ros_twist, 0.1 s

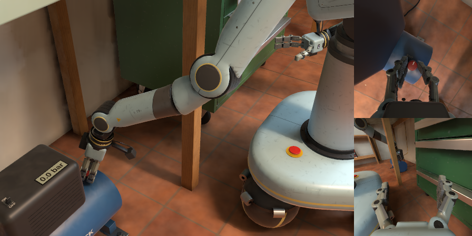R 278 -269 348, 55 83 -7, 83 -56 -3, 104. L 550 489 207, 32 16 -93, 45 -89 0, 27. Camera -119 1021 1044, 44 -65 -61, -83 -56 0

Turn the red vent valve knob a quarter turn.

right_twist: {linear: {x: 0.000, y: 0.001, z: 0.000}, angular: {x: 0.00, y: 0.00, z: 0.00}}
right_gripper: {position: 0.104}
left_twist: {linear: {x: 0.000, y: -0.003, z: 0.002}, angular: {x: 0.54, y: 0.36, z: -1.84}}
left_gripper: {position: 0.015}
